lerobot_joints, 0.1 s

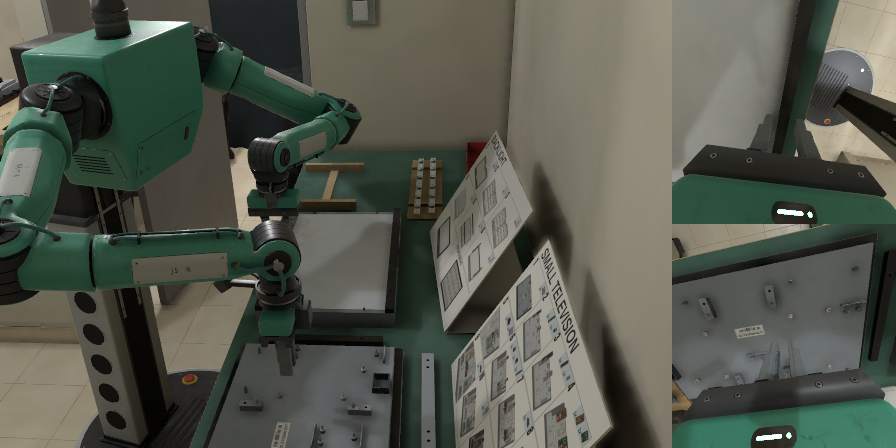R joints 69 61 -77 94 79 -85 18, 594 -413 118, 0 0 -100, -24 97 0, 14. L joints 57 25 -85 125 -120 98 20, 367 34 74, 0 0 -100, -97 -24 0, 33. Torso joints 726. Base. Camera 1009 -1196 814, -33 83 -46, 94 35 -5
{"right_j1.pos": 68.7, "right_j2.pos": 61.3, "right_j3.pos": -76.8, "right_j4.pos": 94.3, "right_j5.pos": 79.3, "right_j6.pos": -84.7, "right_j7.pos": 18.2, "right_grip.pos": 13, "left_j1.pos": 57.3, "left_j2.pos": 25.4, "left_j3.pos": -84.9, "left_j4.pos": 124.8, "left_j5.pos": -120.2, "left_j6.pos": 98.4, "left_j7.pos": 19.7, "left_grip.pos": 30, "t1.pos": 725.7, "forward.pos": 0.0, "left.pos": 0.0, "turn_left.pos": 0.0}

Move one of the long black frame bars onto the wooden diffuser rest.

{"right_j1.pos": 68.7, "right_j2.pos": 61.3, "right_j3.pos": -76.8, "right_j4.pos": 94.2, "right_j5.pos": 79.3, "right_j6.pos": -84.7, "right_j7.pos": 18.2, "right_grip.pos": 13, "left_j1.pos": 56.0, "left_j2.pos": 25.8, "left_j3.pos": -86.3, "left_j4.pos": 123.8, "left_j5.pos": -122.3, "left_j6.pos": 96.7, "left_j7.pos": 18.9, "left_grip.pos": 30, "t1.pos": 725.8, "forward.pos": 0.0, "left.pos": 0.1, "turn_left.pos": 0.0}
